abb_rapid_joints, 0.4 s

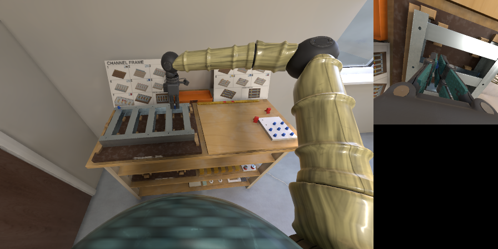R joints 111 21 75 99 109 81 -22, 707 68 118, -1 0 -100, -100 -9 1, 6. Torso joints 553. Base. Head 0 46. Camera 131 -1 552, 70 0 -72, 0 -100 0
MoveAbsJ [110.9,21.0,74.9,98.5,108.6,80.6,-21.9], vmax, fine, tool0;
g_MoveTo 6.4;
Set_torso [552.6];
Set_base [0.0,0.0,0.0];
Set_head [0.0,45.8];

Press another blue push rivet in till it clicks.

MoveAbsJ [109.4,7.6,76.4,85.8,110.6,81.0,-20.9], vmax, fine, tool0;
g_MoveTo 0.0;
